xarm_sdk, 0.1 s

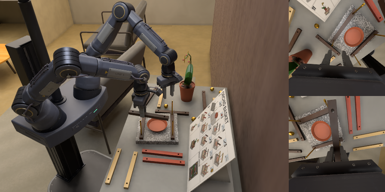R 462 100 181, 0 0 -100, 22 -97 0, 19. L 507 287 182, 0 0 -100, -54 -84 0, 34. Base. Camera 955 -640 937, -44 68 -59, 86 50 -6
right.set_servo_cartesian([462.0, 99.8, 181.2, -179.7, 0.2, 12.9])
right.set_gripper_position(146)
left.set_servo_cartesian([506.5, 287.3, 182.2, 179.8, 0.1, -32.5])
left.set_gripper_position(262)
base.move(0.0, 0.0, 0.0)

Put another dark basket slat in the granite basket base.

right.set_servo_cartesian([482.1, 116.4, 176.2, -179.8, 0.3, 21.5])
right.set_gripper_position(0)
left.set_servo_cartesian([480.5, 311.6, 164.8, 179.7, 0.2, -17.1])
base.move(0.0, 0.1, 0.0)
